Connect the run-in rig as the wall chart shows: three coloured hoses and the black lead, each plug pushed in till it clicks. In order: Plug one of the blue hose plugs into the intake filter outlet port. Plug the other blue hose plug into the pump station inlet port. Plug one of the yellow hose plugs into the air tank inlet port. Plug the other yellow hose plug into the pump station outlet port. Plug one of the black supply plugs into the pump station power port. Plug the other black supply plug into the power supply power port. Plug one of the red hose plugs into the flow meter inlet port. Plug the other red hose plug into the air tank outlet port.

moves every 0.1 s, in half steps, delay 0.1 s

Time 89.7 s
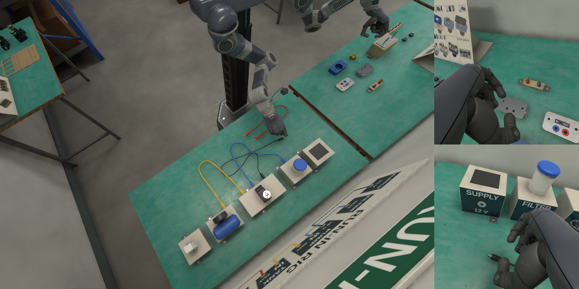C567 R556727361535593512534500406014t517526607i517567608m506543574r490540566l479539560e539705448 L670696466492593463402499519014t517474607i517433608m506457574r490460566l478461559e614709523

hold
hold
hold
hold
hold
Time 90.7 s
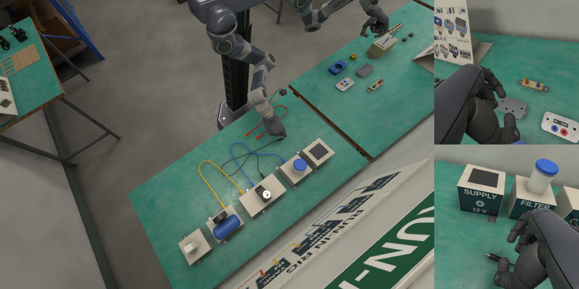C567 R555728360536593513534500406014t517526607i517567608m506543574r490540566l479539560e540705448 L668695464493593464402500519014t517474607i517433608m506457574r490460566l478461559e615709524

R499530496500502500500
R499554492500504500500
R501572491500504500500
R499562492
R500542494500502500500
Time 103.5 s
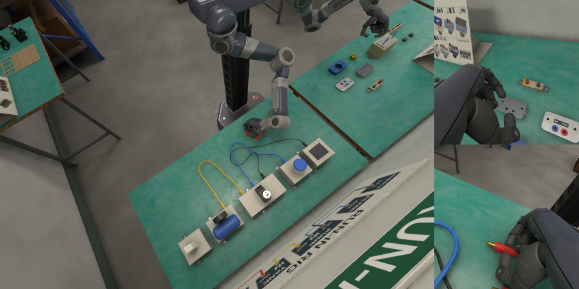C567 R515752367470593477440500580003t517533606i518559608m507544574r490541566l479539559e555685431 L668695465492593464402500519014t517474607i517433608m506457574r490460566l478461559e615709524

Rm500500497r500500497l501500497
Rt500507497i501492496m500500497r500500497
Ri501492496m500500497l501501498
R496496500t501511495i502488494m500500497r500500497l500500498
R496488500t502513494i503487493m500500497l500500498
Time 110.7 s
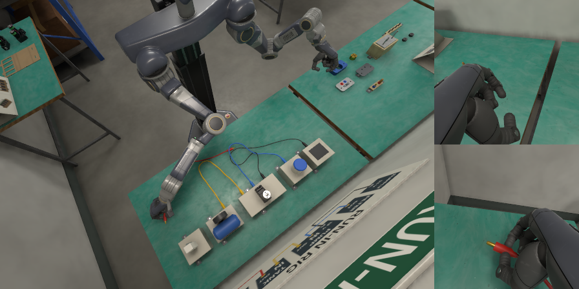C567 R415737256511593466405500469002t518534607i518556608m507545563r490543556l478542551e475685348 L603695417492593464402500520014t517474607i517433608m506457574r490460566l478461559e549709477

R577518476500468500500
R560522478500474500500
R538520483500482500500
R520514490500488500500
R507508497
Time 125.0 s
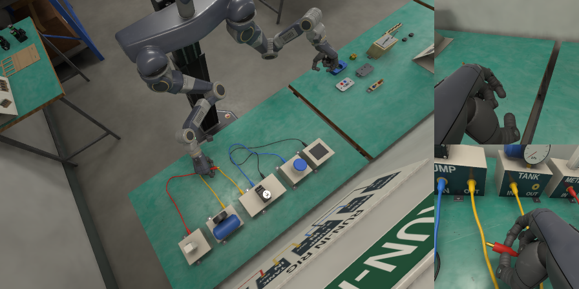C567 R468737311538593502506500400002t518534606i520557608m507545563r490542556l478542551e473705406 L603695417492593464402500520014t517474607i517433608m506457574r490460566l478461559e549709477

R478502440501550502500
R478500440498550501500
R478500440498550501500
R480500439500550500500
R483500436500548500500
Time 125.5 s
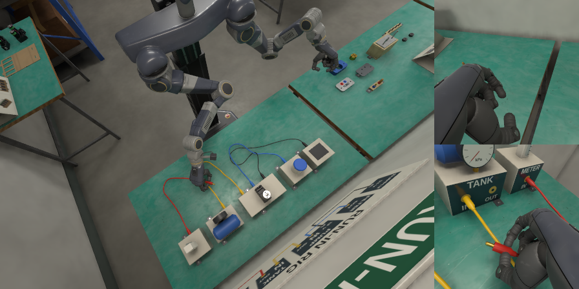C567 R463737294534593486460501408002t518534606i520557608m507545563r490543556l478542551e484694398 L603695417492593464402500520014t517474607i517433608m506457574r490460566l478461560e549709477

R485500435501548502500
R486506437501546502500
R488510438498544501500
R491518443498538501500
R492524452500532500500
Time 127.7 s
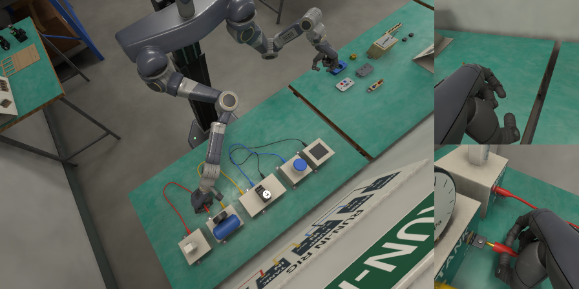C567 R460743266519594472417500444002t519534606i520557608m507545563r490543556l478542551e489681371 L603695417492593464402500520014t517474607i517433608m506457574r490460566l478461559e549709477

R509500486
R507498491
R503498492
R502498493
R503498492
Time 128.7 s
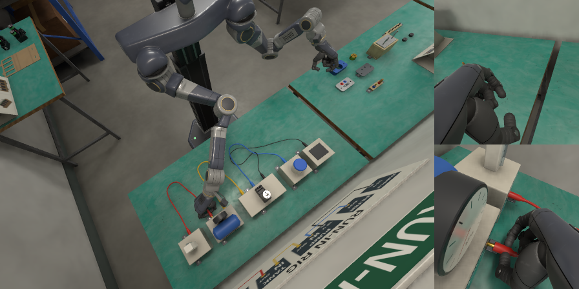C567 R464743261518594472417500444002t518534606i520557608m507545563r490543556l478542551e488681367 L603695417492593464402500520014t517474607i517433608m506457574r490460566l478461559e549709477

hold
R503498497t502510496i501489493r500500501
R505498496500502500500t503518490i503482487m500500501r500499501l501499501
R506498493500504500500t504525484i505477481
R507498491500506500500i506477481
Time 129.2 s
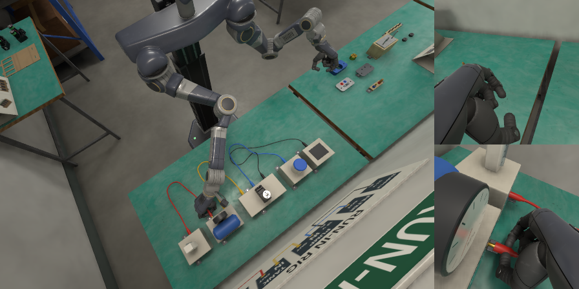C567 R464743261518594472417500444002t518534606i518557608m507545563r490543556l478542551e488681367 L603695417492593464402500520014t517474607i517433608m506457574r490460566l478461559e549709477

R510498487499506498500t504526483i506476480r500501499l500500499
R511498485499506498500m500500499
R513496484498508501500l500501499
R516498481498508501500
R516498481499506498500
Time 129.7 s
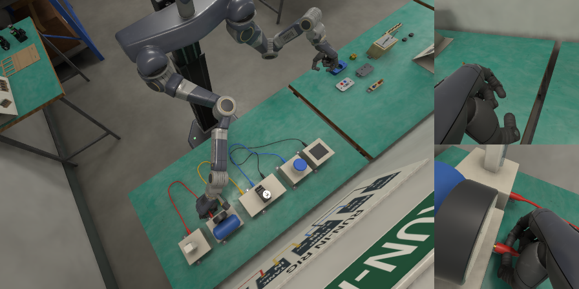C567 R465743260516594471413499451001t515535606i518557608m507545563r490543556l478541551e486682365 L602695418492593463402500520014t517474607i517433608m506457574r490460566l478461559e549709477

R518496480499506498500
R516496481
hold
hold
R510498487497490499500
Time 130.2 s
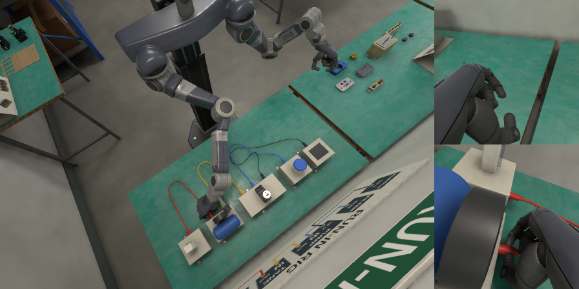C567 R466743259514594470410500456000t512536605i518557608m507545563r490543556l478542551e485683364 L602695418492593463402500520014t517474607i517433608m506457574r490460566l478461559e549709477

R505498491497482499500t507519488i505480486
R504500494499482498500t502507497i501492496
R501500497502484499500t499499500i500501500e506484500
R503500497500490500500t499498500i500502500
R500502500t500496501i500503500
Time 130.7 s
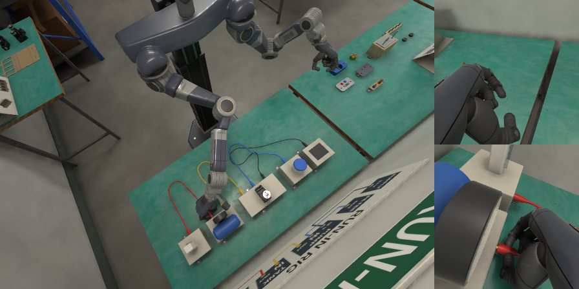C567 R465743259518594472416500445001t513535606i518558609m507545563r490543556l478542551e487681365 L603695417492593464402500520014t517474607i517433608m506457574r490460566l478461559e549709477

R485502517499496498500t500495501i499504500
R471502535497496497500t506503499i501495497m500499511r500497510l501497508
R474500532t507516493i503484491m500499509r500497508l501497507
R485500521t507525485i505477484m500500505r500499504l501499503
Rt501499501i499501501m500500504r500500504l500500503
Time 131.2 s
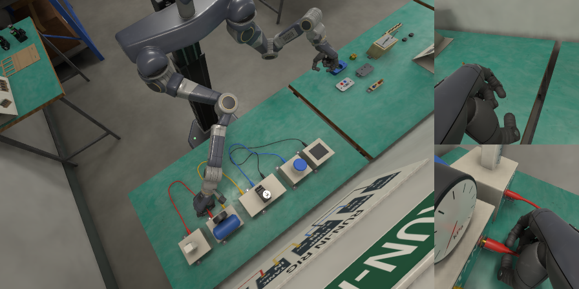C567 R462743263520593470418499443000t516535605i519556606m507543570r490540563l479539556e489681370 L603695417492593464402500520014t517474607i517433608m506457574r490460566l478461559e549709477

Rt502507497i501493497m500500501r500500501l500500501
Rt503514492i503487492m500500498r500500499l500500499
Rt502512493i502488493m500500497l501501497
Rt502510494i502489494m500500497r500500497
Rt502510494m500500497r500500497l501501498
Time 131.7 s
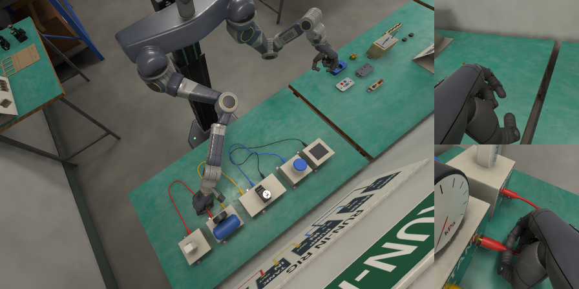C567 R462744264520593471418500443000t517538605i519555606m507544570r490541562l478540556e489681371 L603695417492593464402500520014t517474607i517433608m506457574r490460566l478461559e549709477

R500498500t502511494m500500497l500500498
R501498497499502498500i502489494m500500497r500500497l500500498
R504498494499506498500m500500497r500501497l500500498
R509498490500508500500t503514492i503486492m500500497l500501498
R514496486500506500500t503517489i503484489r500501498l500501498
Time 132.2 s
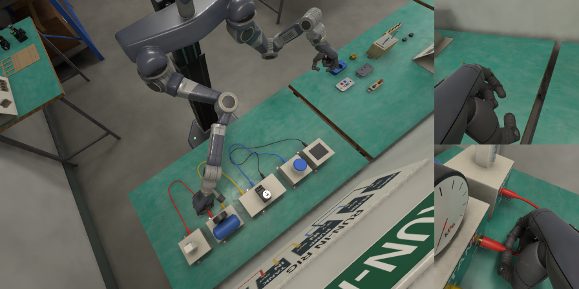C567 R461744264520594470417500445000t517537606i520554607m507544566r490541559l479540553e488682370 L603695417492593464402500520014t517474607i517433608m506457574r490460566l478461559e549709477

R517496483497506499500t503520487i503482487m500501498r500501498
R517496483497506499500t504522485i505480485l500501499e497498488
R520494479497504499500t505524483i505478483r500501499
R523494476497504499500t506525482i506477482
R527494475497504499500
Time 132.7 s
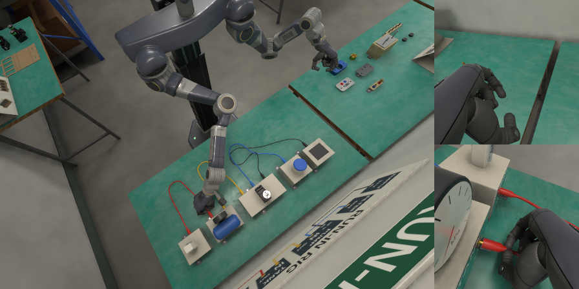C567 R462744264517594470413500451000t516538606i519554607m507545563r490542556l478542551e487682369 L602695418492593463402500520014t517474607i517433608m506457574r490460566l478461559e549709477

R528494474497504497500i506476482
R531494470497502497500t506524481
hold
hold
R524496478
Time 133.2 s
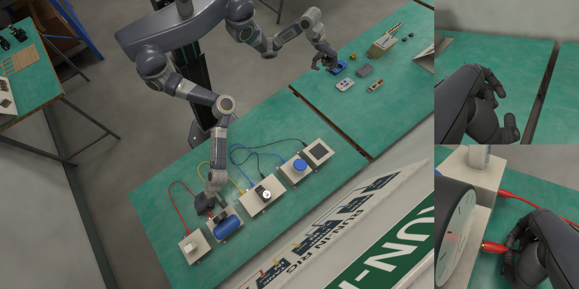C567 R463743262515594468410500456000t513539606i519555607m507545563r490543556l478542551e487683367 L602694418493593463402500520014t517474607i517433608m506457574r490460566l478461559e549709477

hold
R524496478
R519498482499488498500
R512498487499480498500t508524482
R507498491497478499500t507517488i504483488m500500502r500499502l500499501
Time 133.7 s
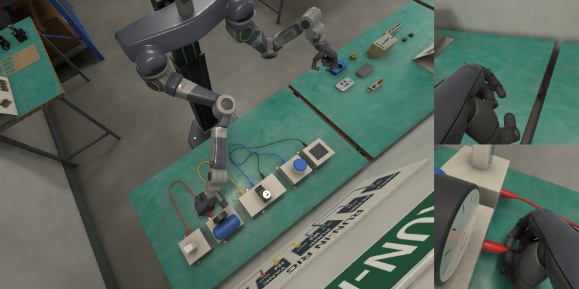C567 R463743262516594469411500454000t514539606i519555608m507545563r490543556l478542551e487683367 L602694418493593463402500520014t517474607i517433608m506457574r490460566l478461559e549709477

R504500494497480499500t505502498i501499497m500499506r500499503l501498505
Rt503489500i498512500m500497509r500498508e506486498
R507498495t503488500i498514500m499499509r500499505l500499504
R505498496502498499500t504486502i498514501
R496496501t501493501i499506500r500500502l500500502
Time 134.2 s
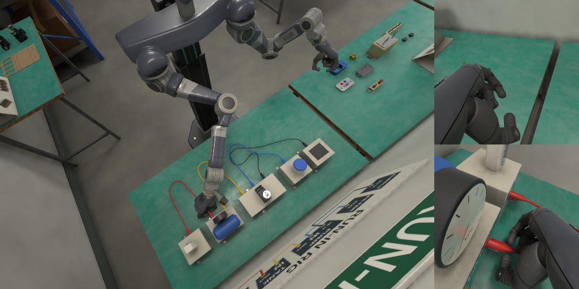C567 R464743262520593470418499443007t516532605i518563607m507542571r490540562l479540556e489680368 L603695417492593464402500520014t517474607i517433608m506457574r490460566l478461559e549709477

R495488504t500498501i500501500m500501501
R492480507t499501500i500498500r500500502
R482470515r500500502l500500502
R472462526t499495500i499504500
R459458538t498487504i498513504
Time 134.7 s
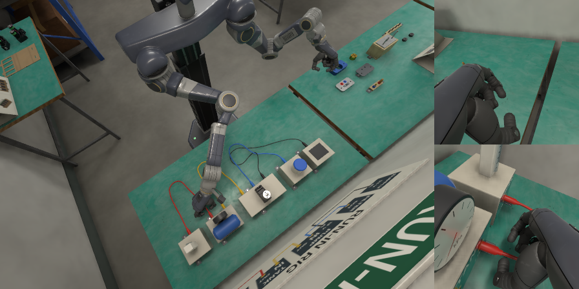C567 R461738264520593471418500443016t517526606i517568608m506544574r490540565l478540558e490678369 L603695417492593464402500520014t517474607i517433608m506457574r490460566l478461559e549709477

R448456544t497484510i498515510l501499501e517464521
R446456547t498488509e516460519
R447456546i500506506
R451454545t501497503
R452454542
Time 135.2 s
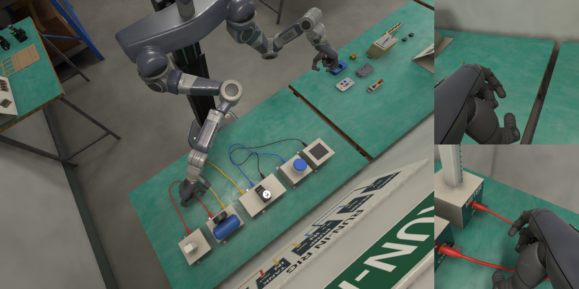C567 R448726276520593471418500443041t514509616i515584618m506544574r490540566l479539560e494669375 L603695417492593464402500520014t517474607i517433608m506457574r490460566l478461559e549709477

R454458542
R457462538
R468470528e504482505
R479480517e503486501
R488492509500500500500e500496500
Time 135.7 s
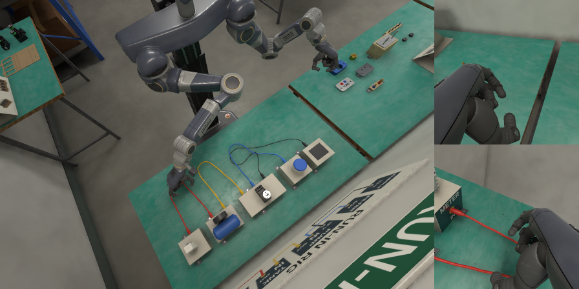C567 R438716285520593471418500443042t515508618i515585618m506544574r490540566l479539560e495663378 L603695417492593464402500520014t517474607i517433608m506457574r490460566l478461559e549709477

R494498502e499498498
hold
hold
hold
hold
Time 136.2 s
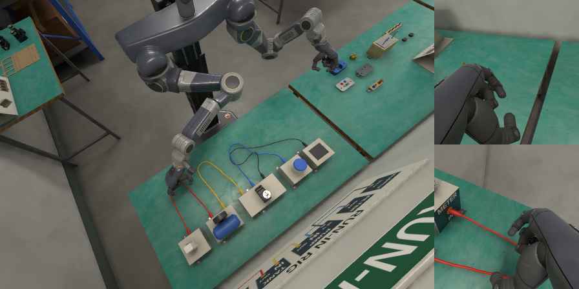C567 R438716286520593471418500443042t515508618i515585618m506544574r490540566l479539560e496662378 L603695417492593464402500520014t517474607i517433608m506457574r490460566l478461559e549709477

hold
hold
hold
hold
hold
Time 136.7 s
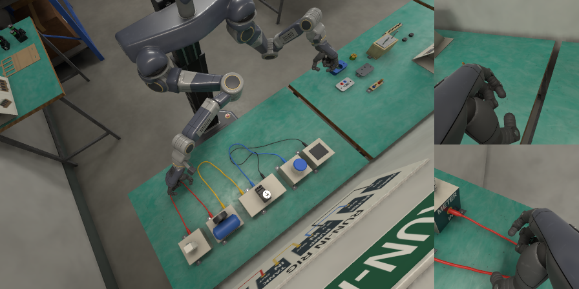C567 R438716286520593471418500443042t515508618i515585618m506544574r490540566l479539560e496662378 L603695417492593464402500520014t517474607i517433608m506457574r490460566l478461559e549709477

done
